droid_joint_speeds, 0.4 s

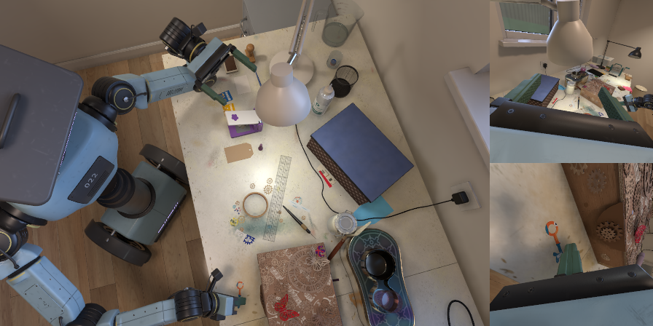R joints 62 24 -61 81 -135 62 -65, 641 -81 25, 61 30 -73, 66 31 68, 0. L joints 27 49 46 141 -108 91 13, 346 400 374, 98 -16 -7, -17 -98 -7, 110. Torso joints 123. Camera 573 52 1099, -14 23 -96, 86 51 0

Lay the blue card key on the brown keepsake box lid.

[-0.03, -0.01, -0.02, -0.07, 0.00, -0.07, -0.04, 1.00, 0.00, 0.00, 0.00, 0.00, 0.00, 0.00, 0.00, 0.00, 0.000]
